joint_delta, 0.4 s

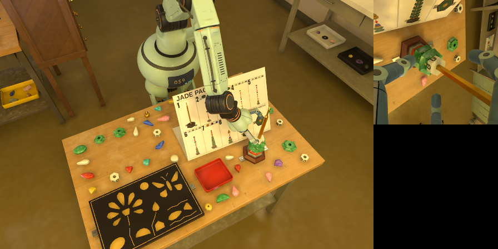R joints 7 36 96 51 50 -91, 536 74 170, 11 57 -81, 66 57 49, 89, tips 0 -43 149, 53 31 146, -46 28 147. Torso joints 270. Base. Camera 991 -418 1029, -55 26 -79, 44 90 -2

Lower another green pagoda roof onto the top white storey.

R484346612438476614503t500490498i495496500m499500499
